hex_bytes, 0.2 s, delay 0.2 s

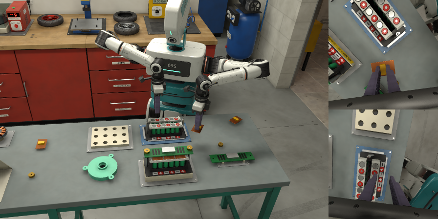R -3 960 1348, 1 100 -1, -15 1 99, 38. L 211 967 1215, 0 100 0, 39 0 92, 17. Base. Camera 1094, 2 58 81, 100 -4 0

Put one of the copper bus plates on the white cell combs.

9EA8EB7B47F87F97FFB319FA8CD7717F6808678ED5800800800
